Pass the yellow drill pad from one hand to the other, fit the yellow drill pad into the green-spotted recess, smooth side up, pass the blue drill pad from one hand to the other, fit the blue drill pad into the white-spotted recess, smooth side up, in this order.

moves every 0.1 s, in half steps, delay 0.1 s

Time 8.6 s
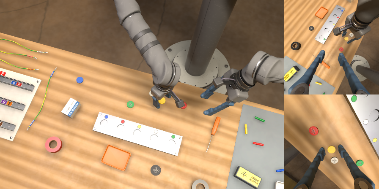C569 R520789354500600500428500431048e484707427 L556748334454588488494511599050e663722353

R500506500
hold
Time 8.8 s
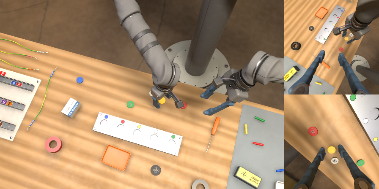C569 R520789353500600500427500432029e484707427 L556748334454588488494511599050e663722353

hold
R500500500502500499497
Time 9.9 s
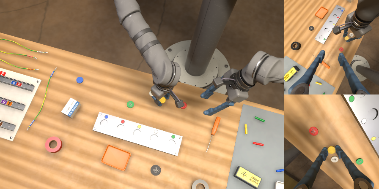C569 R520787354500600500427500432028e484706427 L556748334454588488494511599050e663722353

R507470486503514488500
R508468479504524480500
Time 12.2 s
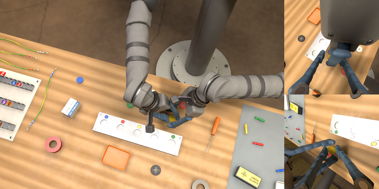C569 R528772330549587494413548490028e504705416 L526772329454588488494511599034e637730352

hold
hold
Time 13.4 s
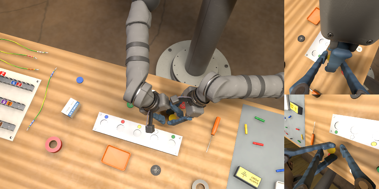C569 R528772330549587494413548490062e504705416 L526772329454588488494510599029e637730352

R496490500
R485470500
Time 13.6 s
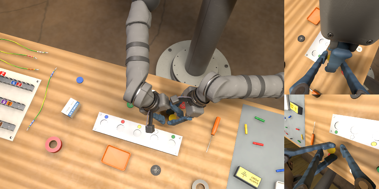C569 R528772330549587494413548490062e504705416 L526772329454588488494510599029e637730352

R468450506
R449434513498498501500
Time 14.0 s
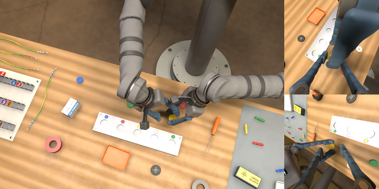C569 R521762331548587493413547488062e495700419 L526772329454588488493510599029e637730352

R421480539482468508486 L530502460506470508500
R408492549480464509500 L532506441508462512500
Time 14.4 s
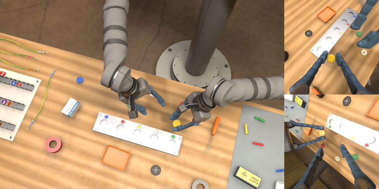C569 R505759339544589492415539465062e481700428 L531772320452586482473505596029e641732354

R387498561483466510500 L513530439507464510500e510508507
R387500561484468508500 L508540456503476507500e505510506
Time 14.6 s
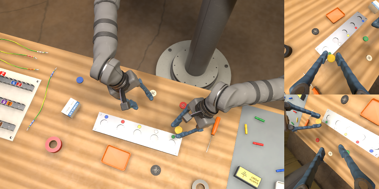C569 R495759344542590491418534454048e474700433 L532775314451585479462501592029e642733354

R387500561484470508500 L504536476502488504500
R387500561484472508500 L501524488
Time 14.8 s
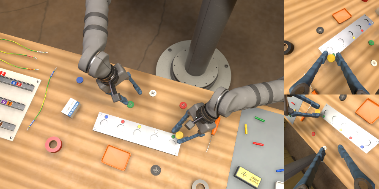C569 R486759350541591491422529445048e468700439 L532778312451584477457500590029e642734355

R387502561485472509500 L501508497498498501500
R387502561486472509500
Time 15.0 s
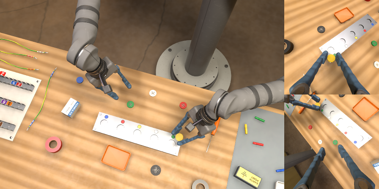C569 R476759355539591489426524437048e463699445 L532779311451584477457500590029e642734355

R387500561486472509500
R385500562485472507500
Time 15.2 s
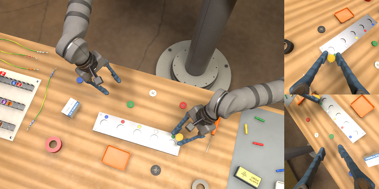C569 R466759361538592489431520430048e459698450 L533779311451584476457500590029e643734355

R386500564484472508500
R388500563484472508500
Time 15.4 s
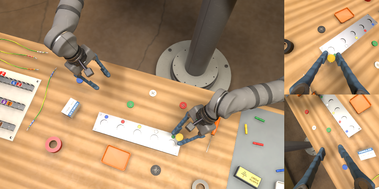C569 R456759366537592487437515424048e456697455 L533779311451584476457500590029e643734355

R391500560485472509500
R396500557485472509500
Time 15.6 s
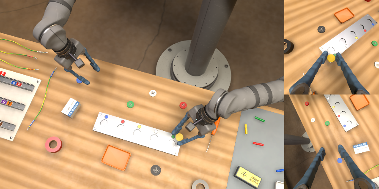C569 R446759372536592486443509418048e454696459 L533779311451584476457500590029e643734355

R410500548486476509500
R429500537490480507500
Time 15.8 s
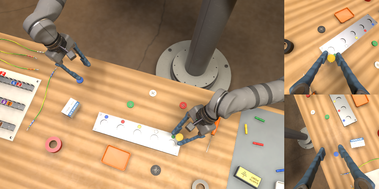C569 R438759376535592484450504414048e452695462 L533779311451584476457500590029e643734355

R454500524494486505500
R476500511
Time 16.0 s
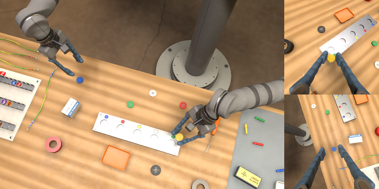C569 R433759379534593483454501411048e452694463 L533779311451584476457500590029e643734355

hold
hold
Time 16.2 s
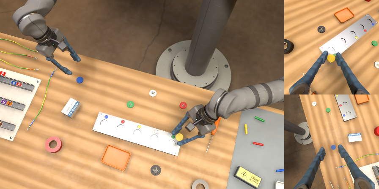C569 R432759379534593483455500411048e452694463 L533779311451584476457500590029e643734355

hold
L481508487503500496500
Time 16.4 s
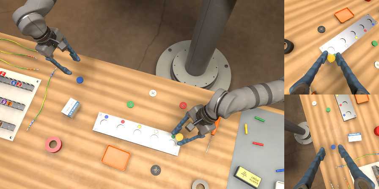C569 R432759379534593483455500411048e452694463 L533779311451584476457500590029e643734355

L463518477504500494500
R500500500 L457522474505500491500e434482487
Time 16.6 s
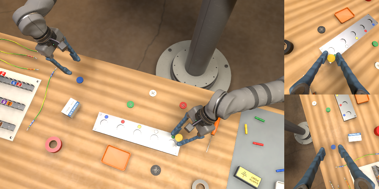C569 R432759379533593483455500411048e452694463 L530781310452585477457500590029e639734355

L466520478503500492500e447476485
L480516485502500495500e466480489
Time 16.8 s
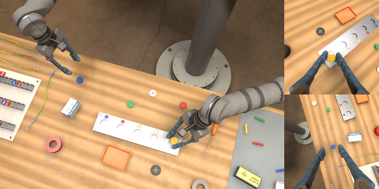C569 R432759379533593484455500411048e452694463 L526783308455586478457500590029e633732353

L488516492502500495500
hold
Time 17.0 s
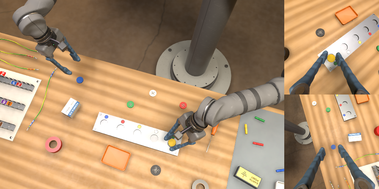C569 R432759379533593484455500411048e452694463 L525784307456587479457500590029e631731353

hold
hold
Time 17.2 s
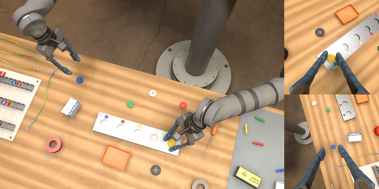C569 R432759379533593483455500411048e452694463 L525785307457588479457500590029e630730353

L500500500500500500511
hold
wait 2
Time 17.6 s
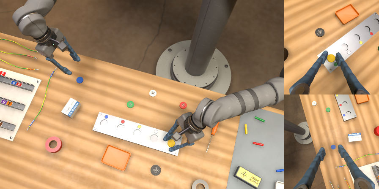C569 R432759379533593483455500411048e452694463 L525785307457588479457500590029e630730353

hold
hold
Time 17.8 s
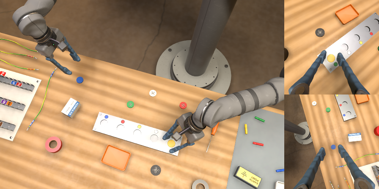C569 R432759379533593483455500411048e452694463 L525784307457588479457500590040e630730353

R500504500 L501498502500500500510
R497528499502500504500 L502486508498502501500
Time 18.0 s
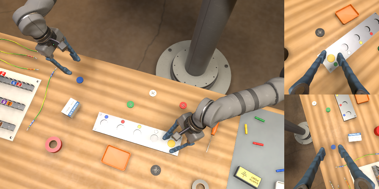C569 R432759379533593483455500411048e452694463 L525784307457588479457500590044e630730352

R497554499503500507500 L499468521497506499500
R496578497505500511500 L484450543493516499500
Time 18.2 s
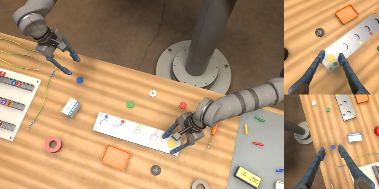C569 R432761379533593484455500411048e452696462 L525783308456587479457500590050e631730352

R495586498505500511500 L468440564489528496500
R495580498505500511500 L451440580488532497500
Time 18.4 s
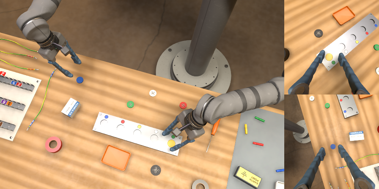C569 R432768379530594486455500411048e453699461 L524779311456587479462503592050e631728351

R497564499504500509500 L439442586488532497500
R499538498 L431448589489530496500
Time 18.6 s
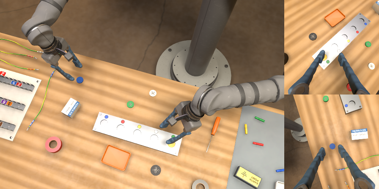C569 R431775379527595487455501411048e454702459 L519773319455587480471507596050e629726350

L428448591489530496500e445458486
L426450592489528496500e439454488
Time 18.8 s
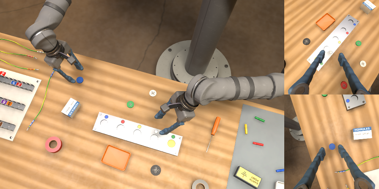C569 R431778379525596488455501410048e455702459 L513769326454587481480511597050e624723349

L428452591490528498500
L430454588492526497500
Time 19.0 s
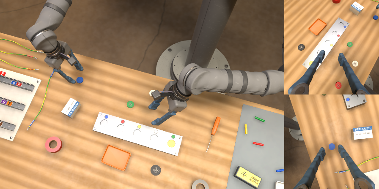C569 R431779379525596488455500411048e455702459 L507764334453586482489514598050e619719348

L435454583492526497500
L446458569492522497500
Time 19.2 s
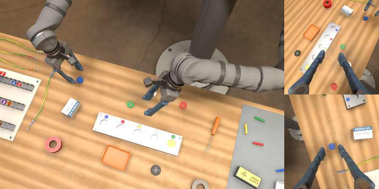C569 R431779379525596488455500411048e455702459 L501760342452586483497517598050e613716349

L461468553494518496500
L477482531497512499500
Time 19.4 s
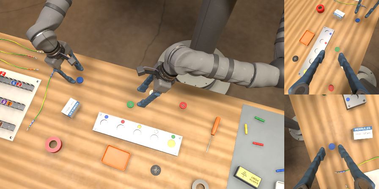C569 R431779379525596488455500411048e455702459 L496757348452586484503520598050e609713349

hold
L497498504500502500500
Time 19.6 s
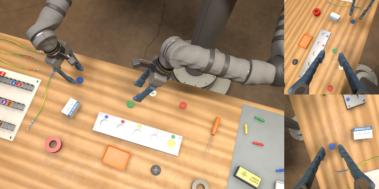C569 R431779379525596488455500411048e455702459 L494755351452586485507521598050e607713349

hold
hold
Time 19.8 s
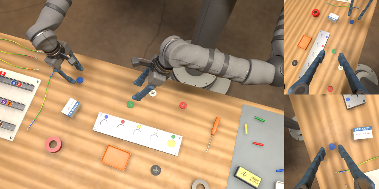C569 R431779379525596488455500411048e455702459 L494755351452586485507521598050e607712349

R502512499506500513500
R504522498512500525500
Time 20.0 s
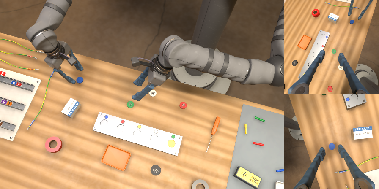C569 R431779379525596488455500411048e455702459 L494755351452587485507521598050e607712349

R507530497516500534500
R506532495517500536500
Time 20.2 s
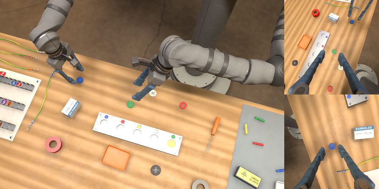C569 R431781379517598492455500411048e455702459 L494755351452587485507521598050e607712349

R506534495513500529500
R505532496508500518500
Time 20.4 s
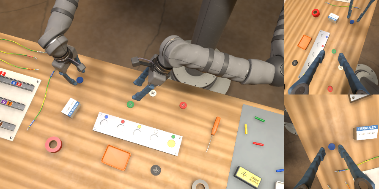C569 R432784378506600497455500411048e456702457 L494755351452587485507521598050e607712349

R502530499504500509500
R502524499502500504478
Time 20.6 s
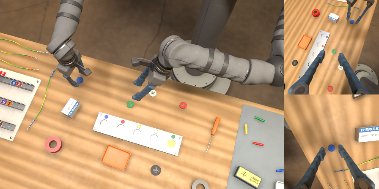C569 R432787378501600500455500411048e457703456 L494755351452587485507521598050e607712349

R502516499
hold
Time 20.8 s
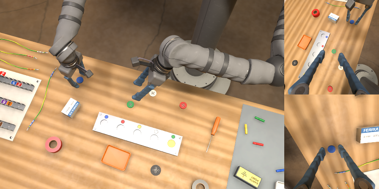C569 R433789378500600500455500411048e457704455 L494755351452587485507521598050e607712349

R500506500
hold
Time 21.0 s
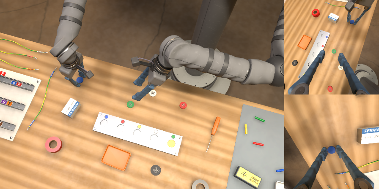C569 R433789378500600500455500411028e457704455 L494755351452586485507521598050e607712349

R501502502
R501498502
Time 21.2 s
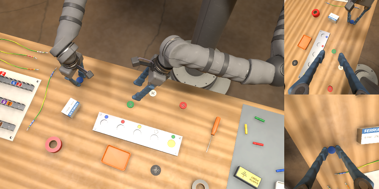C569 R433789378500600500455500411028e457704455 L494755351452586485507521598050e607712349

R501492502
R501488502
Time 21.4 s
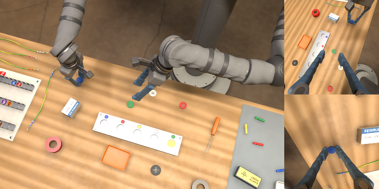C569 R433789378500600500455500411027e457704456 L494755351452587485507521598050e607712349

R500490500
hold
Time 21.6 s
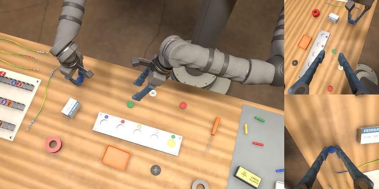C569 R433788378500600500455500411026e457703456 L494755351452587485507521598050e607712349

hold
R500498500
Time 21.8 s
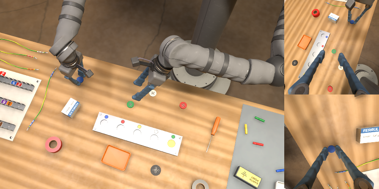C569 R433787378500600500455500411026e457703456 L494755351452587485507521598050e607712349

hold
hold
R500500500500516500522
